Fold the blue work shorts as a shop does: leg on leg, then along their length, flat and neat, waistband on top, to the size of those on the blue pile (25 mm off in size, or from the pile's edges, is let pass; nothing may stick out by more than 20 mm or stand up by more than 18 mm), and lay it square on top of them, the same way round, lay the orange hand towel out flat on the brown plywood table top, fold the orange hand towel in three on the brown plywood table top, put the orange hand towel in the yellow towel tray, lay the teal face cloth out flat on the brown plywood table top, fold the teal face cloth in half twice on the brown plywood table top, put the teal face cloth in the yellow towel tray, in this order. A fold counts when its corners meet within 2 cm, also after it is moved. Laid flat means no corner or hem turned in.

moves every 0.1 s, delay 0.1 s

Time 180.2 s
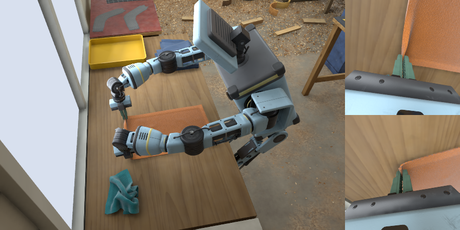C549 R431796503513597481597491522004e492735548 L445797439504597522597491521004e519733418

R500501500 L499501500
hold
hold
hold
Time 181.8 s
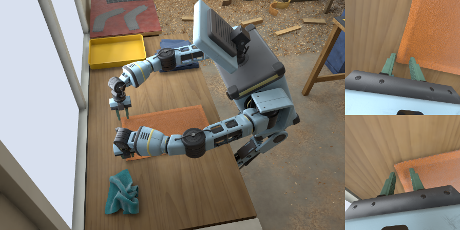C549 R429796503504598480598500522036e491734555 L443796439495598520598500522036e520732414

R499497500500500500503 L500497500500500500503
R499493500500500500508 L500494500500500500508
R499489499 L501489500500499500500
R499487499500499500505 L502487500500499500505
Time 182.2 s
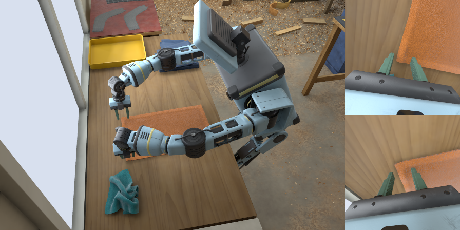C549 R428794503504598480598500522044e491734555 L443795439495598520598500522044e520732414

R499485499 L502486500500499500500
R499485500500499500503 L501486501500499500503
R499489500500499500500 L500488501
R499492500500499500500 L501492500
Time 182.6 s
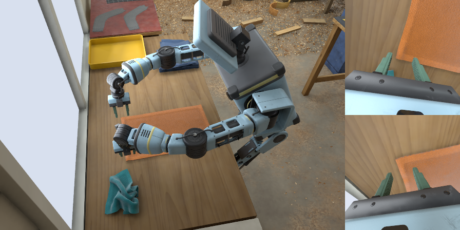C549 R428788502505598480597500523052e490730555 L443789439495598520597500523052e521729412

L501496500
L500498500
R500500500
hold
